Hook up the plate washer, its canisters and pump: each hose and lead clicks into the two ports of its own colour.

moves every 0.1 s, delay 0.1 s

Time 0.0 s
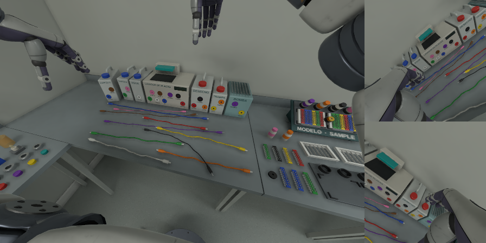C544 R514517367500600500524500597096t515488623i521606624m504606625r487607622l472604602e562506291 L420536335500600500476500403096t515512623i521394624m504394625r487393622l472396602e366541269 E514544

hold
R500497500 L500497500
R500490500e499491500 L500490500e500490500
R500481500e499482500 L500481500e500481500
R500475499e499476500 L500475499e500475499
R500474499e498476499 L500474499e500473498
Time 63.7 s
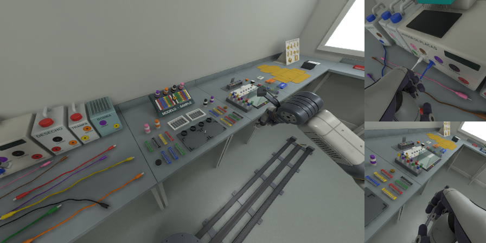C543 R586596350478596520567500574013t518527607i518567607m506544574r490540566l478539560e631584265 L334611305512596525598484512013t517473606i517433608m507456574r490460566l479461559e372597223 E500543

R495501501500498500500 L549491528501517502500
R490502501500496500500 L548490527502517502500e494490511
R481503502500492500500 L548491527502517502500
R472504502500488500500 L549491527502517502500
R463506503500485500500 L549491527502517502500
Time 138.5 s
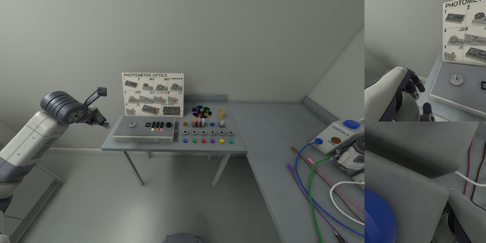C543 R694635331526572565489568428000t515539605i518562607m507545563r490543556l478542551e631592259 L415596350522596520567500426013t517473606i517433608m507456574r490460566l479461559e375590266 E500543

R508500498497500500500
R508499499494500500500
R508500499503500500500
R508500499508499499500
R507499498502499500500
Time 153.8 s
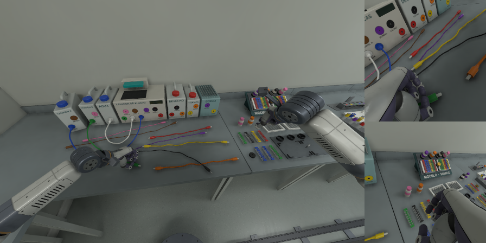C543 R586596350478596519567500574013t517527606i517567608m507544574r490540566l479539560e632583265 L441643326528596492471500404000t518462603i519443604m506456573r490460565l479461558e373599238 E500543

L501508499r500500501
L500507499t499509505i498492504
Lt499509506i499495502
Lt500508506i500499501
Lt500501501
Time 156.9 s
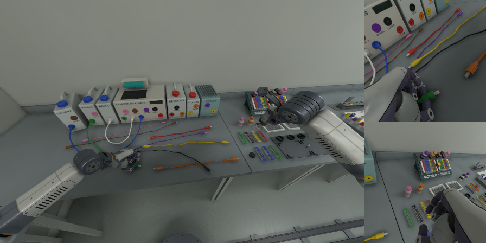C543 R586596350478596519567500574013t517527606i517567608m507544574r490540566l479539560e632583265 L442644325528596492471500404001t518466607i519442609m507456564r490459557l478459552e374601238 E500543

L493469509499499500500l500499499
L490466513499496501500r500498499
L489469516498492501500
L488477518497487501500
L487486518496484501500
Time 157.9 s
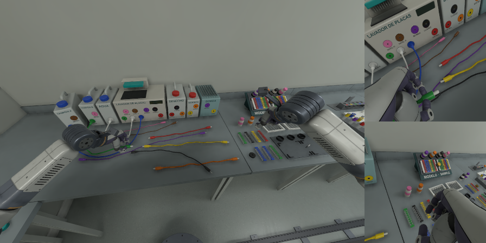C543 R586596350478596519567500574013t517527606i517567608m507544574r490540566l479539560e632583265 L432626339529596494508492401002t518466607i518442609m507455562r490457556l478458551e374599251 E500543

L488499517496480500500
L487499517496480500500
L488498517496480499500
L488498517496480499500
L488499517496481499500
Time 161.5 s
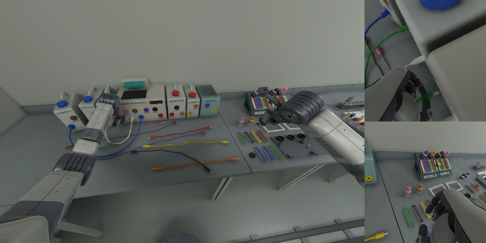C543 R586596350478596519567500574013t517527606i517567608m507544574r490540566l479539560e632583264 L406635394538587533590457510002t518466607i518442609m507455562r490457556l478458551e410600298 E500543

L500499505500499501500t500485492i503516488m500499500
L500499504500499500500t502482490i504519486
Lt503479487i505522483m500500501
Lt504476485i505524480
Lt505474482i506526477
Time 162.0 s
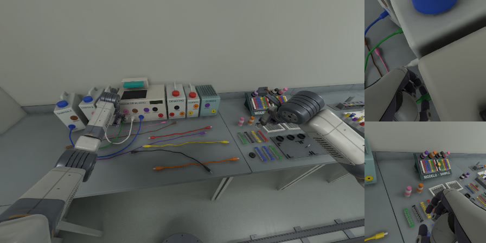C543 R586596350478596519567500574013t517527606i517567608m507544574r490540566l479539560e632583265 L406635395537587533590458512002t515465606i518442609m506454562r490457555l478458551e412597300 E500543

Lt506471479i507528474
L502499503500500504500t507470477i508529472
L503499506498499511500
L503499508497498517500t507471478
L503498508497497519500
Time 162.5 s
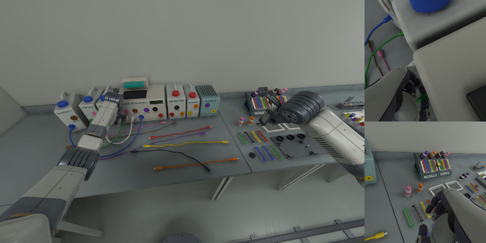C543 R586595350478596519567500574013t517527606i517567608m507544574r490540566l479539560e632583265 L406635396528591531593466513001t515464606i518441609m506454563r490457555l478458551e414597302 E500543

L502499507498496511500
L501499506500496497500
L500499506501497486500
L499499506502498481500
L498499506503499481500
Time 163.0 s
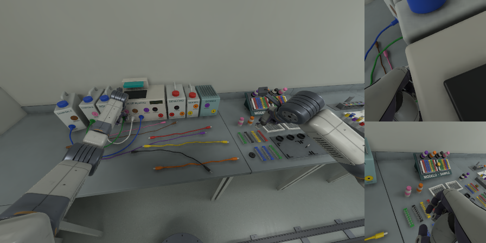C543 R586595350478596520567500574013t517527606i517567608m507544574r490540566l479539560e632583265 L406635397525592531593468520001t514463606i518440609m506454563r490457555l478458551e417594305 E500543

L498500506503500480500
L498500506503500480500t508474480
L498500506503500480500
hold
L499499506500501503500
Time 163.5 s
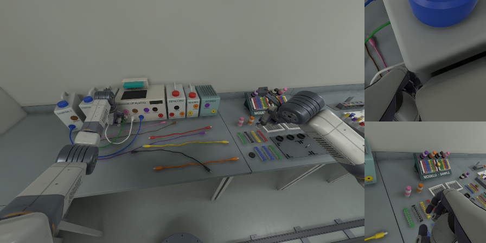C543 R586595350478596520567500574013t517527606i517567608m507544574r490540566l479539560e632583265 L407635398553578535577439519001t514463606i518440608m506454563r490457555l478458551e414593304 E500543

L500499507499500514500
L501499507498500519500
L501499507498500519500t508473478i508531474
L501499507498500520500
L501499507498500520500
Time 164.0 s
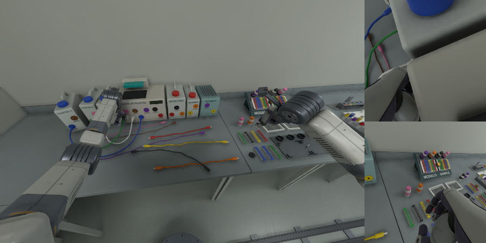C543 R586595350478596520567500574013t517527606i517567608m507544574r490540566l479539560e632583265 L406635398533589532589460520000t514462605i518440609m506454563r490457555l478458551e416594305 E500543

L501499507498501520500
L500499507499501511500
L499499507501500497500
L498499507502500486500
L498500507503501481500
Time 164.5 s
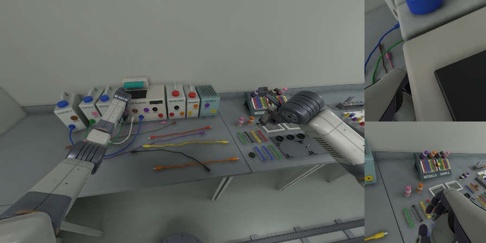C543 R586595350478596520567500574013t517527606i517567608m507544574r490540566l479539560e631583265 L406635398519593530594474521000t514462605i518439609m506454563r490457555l478458551e419594306 E500543

L497500506503501480500
L498500506504500480500
L498500507
L499499507500500502500
L500499507499501510500
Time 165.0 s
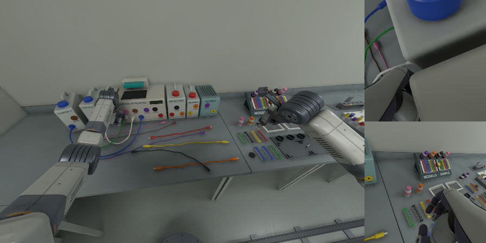C543 R586595350478596520567500574013t517527606i517567608m507544574r490540566l479539560e632583265 L406635398542584534584450519000t513462605i518439609m506454563r490457555l478458551e416594305 E500543

L500499507499501508500
hold
hold
L499499507501500501500
L500499507500500508500
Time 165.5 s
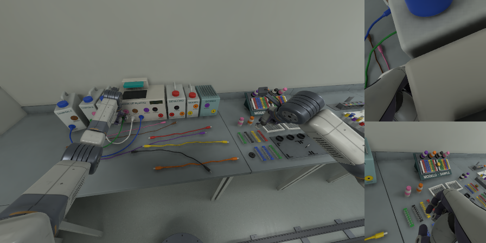C543 R586595350478596520567500574013t517527606i517567608m507544574r490540566l479539560e632583265 L406635398535588532588458520000t513462605i518439609m506454563r490457555l478458551e417594305 E500543

L500499507499500515500
L501499507498500519500
L501499507498500517500
L499499507499501505500
L498499507501501491500
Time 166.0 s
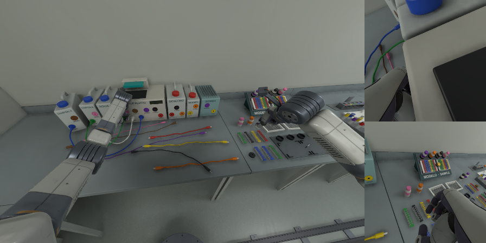C543 R586595350478596520567500574013t517527606i517567608m507544574r490540566l479539560e631583265 L406635398513595530596480521000t513461605i518439609m506454563r490457555l478458551e420594306 E500543

L497499507503500482500
L497500507504500480500
L497500507503500481500
L497500507503501481500
L498500507503501480500
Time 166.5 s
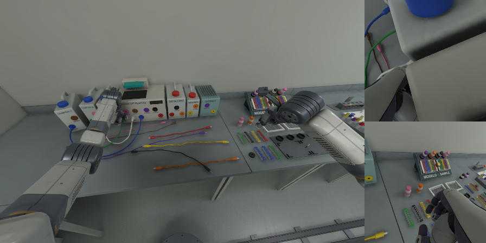C543 R586595350478596520567500574013t517527606i517567608m507544574r490540566l479539560e631583266 L406635398539586533586453520000t513462605i518439609m506454563r490457555l478458551e417594306 E500543

L498500506503500482500
L498499505501500495500
L499499506499500509500
L500499506498500518500
L500499506498500519500
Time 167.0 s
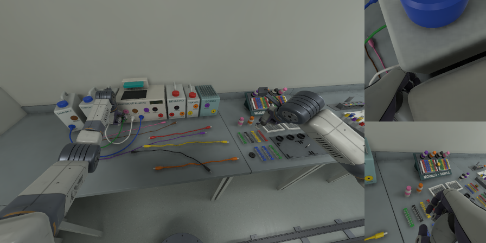C543 R586595350478596519567500574013t517527606i517567608m507544574r490540566l479539560e632583265 L406635399547582534582445519000t513462605i518439609m506454563r490457555l478458551e415593305 E500543

L500499506498501520500
L500499506498500517500
L499499506500500505500
L498499506501500492500
L498499506502501490500
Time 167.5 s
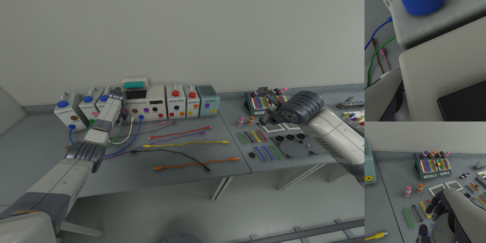C543 R586595350478596519567500574013t517527606i517567608m507544574r490540566l479539560e631583265 L406636399528590532591464520000t513462605i518439609m506454563r490457555l478458551e419593306 E500543

hold
hold
hold
L499499507499500507500
L499499508499500512500
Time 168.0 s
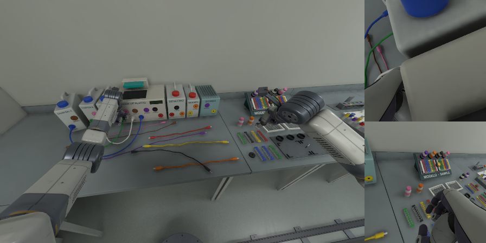C543 R586595350478596520567500574013t517527606i517567608m507544574r490540566l479539560e631583265 L406635399534588532589458520000t513462605i518439609m506454563r490457555l478458551e418593306 E500543

L499498508500500505500
L498498508502500494500
L498498508501501497500
L499498507500501507500
L498498507500501503500
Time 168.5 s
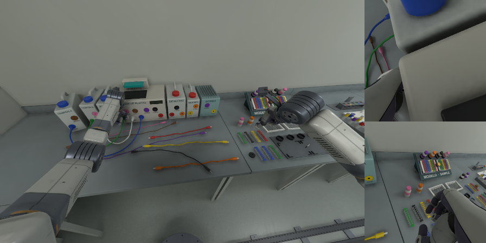C543 R586595350478596520567500574013t517527606i517567608m507544574r490540566l479539560e632583266 L406636399529590532591463520000t513461605i518439609m506454563r490457555l478458551e419593307 E500543

L498498507501500492500
L497499502502501490500
L498499497502501495500
L498499496
hold
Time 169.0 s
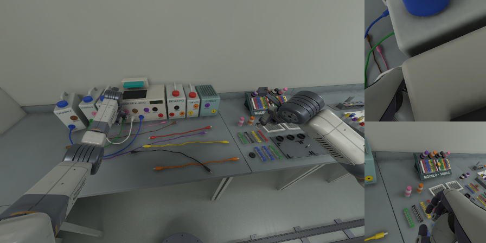C543 R586596350478596519567500574013t517527606i517567608m507544574r490540566l479539560e632583264 L406635398534588533589458519000t515462605i518439609m506454563r490457555l478458551e418594304 E500543

hold
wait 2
L499500499500500500500
hold
L499500499
hold
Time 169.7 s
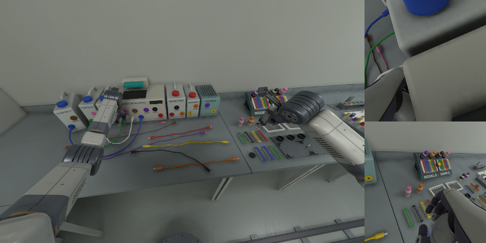C543 R586596350478596519567500574013t517527606i517567608m507544574r490540566l479539560e632583264 L406636398535588533589458518000t515462605i518439608m506454563r490457555l478458551e417595304 E500543

L500500500500500500500
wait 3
Lt504480486i505525484
L498499499t501494497i501508497
L498498498499499499500t500501500i500499500
Lt500503499i500496499
Lt500505499i499494499r500500501
Lt501511501i499491499m500501505r500501502l500501501
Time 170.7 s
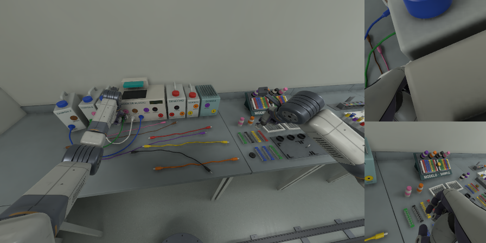C543 R586596350478596519567500574013t517527606i517567608m507544574r490540566l479539560e632583264 L406635397535588532588458519003t515464606i518438609m506454563r490457555l478458551e417595304 E500543

Lt501508502i499496500m500501506r500501505l501502505
Lt502504501i500499500m500500506r500502507l500502504
Li500502500m500500506r500501504l501502506
Lm500501505r500500502
Lm500501504r500500502l501500504
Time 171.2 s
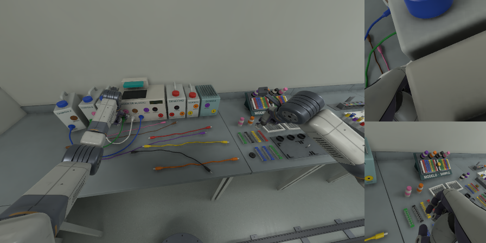C543 R586596350478596519567500574013t517527606i517567608m507544574r490540566l479539560e632583264 L406635397535588532588458519014t517473607i517433608m506455570r490459562l478461555e417595304 E500543

Ll501500502
L499499499m500500501r500500502
L499496496500500501500r500500502l500500501
L498490492
L497483485500502503500r500501501
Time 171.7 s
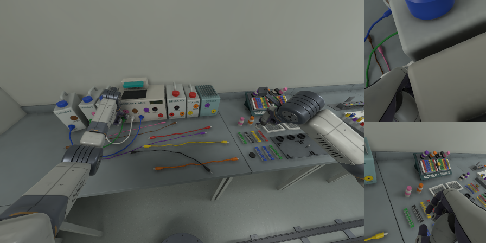C543 R586596350478596519567500574013t517527606i517567608m507544574r490540566l479539560e632583264 L406634397535588532589458519013t517472606i517433608m506456574r490458564l479461559e417595304 E500543

L497477479500505505500r500501501
L498475473500508508500
L498474469499510511500
L497476466499512513500
L494478465500513514500
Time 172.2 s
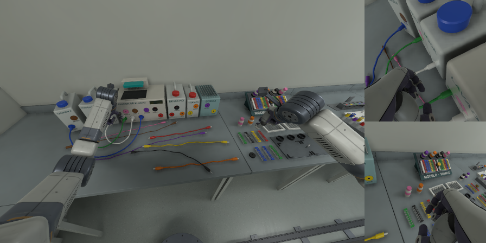C543 R586596350478596519567500574013t517527606i517567608m507544574r490540566l479539560e632583265 L404624386528591529594468511013t517472606i517433608m507456574r490460566l478461560e409601296 E500543

L490481465501514514500
L486483465502514514500e466503468
L483485465502513514500
L482487464502513514500
L480487463503513513500
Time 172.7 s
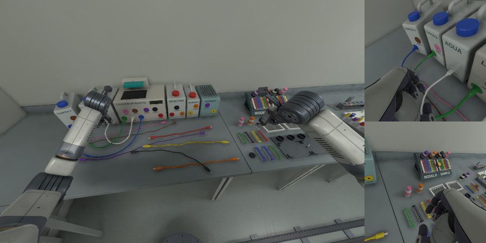C543 R586596350478596519567500574013t517527606i517567608m507544574r490540566l479539560e632583264 L398614368510596527599493488013t517472606i517433608m506456574r490460566l478461560e394604281 E500543

L478486463503511511500
L475486461503508508500
L474486460502506505500e468484453
L476487463501503503500e472482457
L480488468
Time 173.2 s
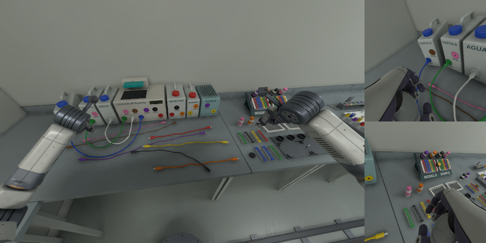C543 R586596350478596519567500574013t517527606i517567608m507544574r490540566l479539560e632583264 L386607348499595531595511471013t517472606i517433608m507456574r490460566l478461560e377600258 E500543

L485491477
L491494485
L495497493
hold
hold
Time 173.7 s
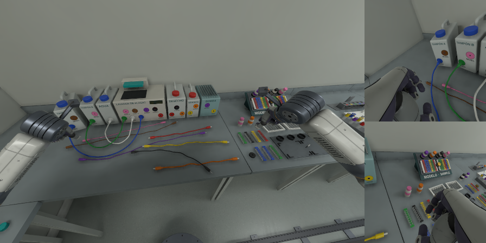C543 R586595350478596519567500574013t517527606i517567608m507544574r490540566l479539560e632583265 L380603338498595532595512470013t517472606i517433608m506456574r490460566l478461560e371595246 E500543

hold
B500499499
B501492493
B503481484
B504467472
B506455462
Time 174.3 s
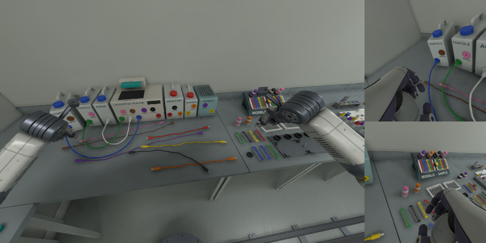C543 R587595350479596519567500574013t517527606i517567608m507544574r490540566l479539560e634583265 L380604338498595532595512470013t517472606i517433608m506456574r490460566l478461560e373595247 E500543

B510445454
B513439449
B515438447
B517438446
B519441448
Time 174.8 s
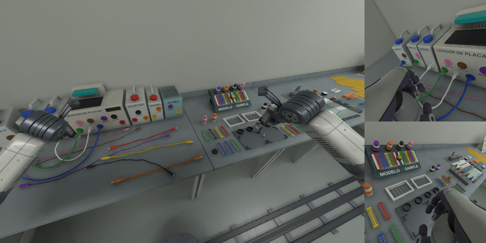C543 R586596349478596519567500574013t517527606i517567608m507544574r490540566l479539560e631583264 L379603338498595531595512470013t517472606i517433608m506456574r490460566l478461560e371595246 E500543

L501500499500501500500 B519449454
B518458461
L497501499 B514469471
B509481482
hold
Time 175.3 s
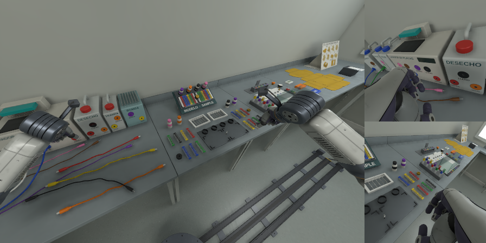C543 R586596349478596519567501574013t517527606i517567608m507544574r490540566l479539560e631583264 L379603337497595531595512470013t517472606i517433608m506456574r490460566l478461560e370595246 E500543

hold
hold
hold
hold
L502500501 B500500500
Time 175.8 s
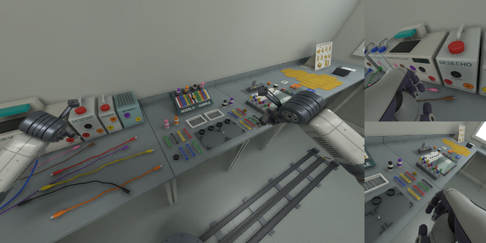C543 R587595350478596519567500574013t517527606i517567608m507544574r490540566l479539560e632583265 L380603338498595531595512470013t517472606i517433608m506456574r490460566l478461560e372595247 E500543

L498503503
L493508505
L490515510
L489521514
L485528518
